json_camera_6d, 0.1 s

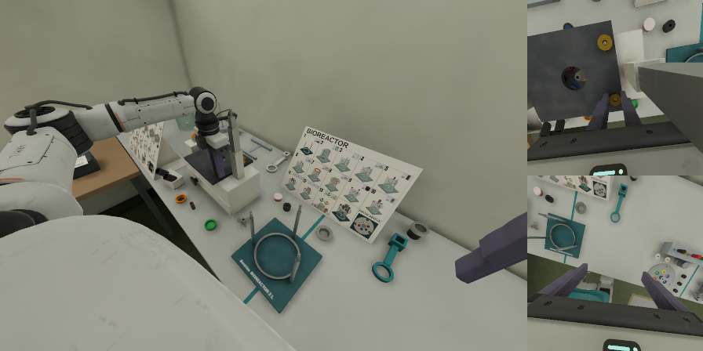R 287 132 167, 0 74 67, 81 39 -44, 128. L -168 -14 657, 0 74 67, 69 49 -54, 26. Base. Head 36 42. Camera 1370, 0 -74 -67
{"right": {"position": [0.287, 0.132, 0.167], "rotation": [0.589, -0.541, 0.600, 0.808, 0.395, -0.437], "gripper": 0.128}, "left": {"position": [-0.168, -0.014, 0.657], "rotation": [0.726, -0.460, 0.511, 0.687, 0.485, -0.540], "gripper": 0.026}, "base": [0.000, 0.000, 0.000], "head": [0.630, 0.734]}

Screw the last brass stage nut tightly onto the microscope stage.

{"right": {"position": [0.287, 0.132, 0.167], "rotation": [0.589, -0.542, 0.600, 0.808, 0.395, -0.437], "gripper": 0.128}, "left": {"position": [-0.169, -0.014, 0.657], "rotation": [0.952, -0.205, 0.229, 0.308, 0.636, -0.707], "gripper": 0.020}, "base": [0.000, 0.000, 0.000], "head": [0.629, 0.734]}
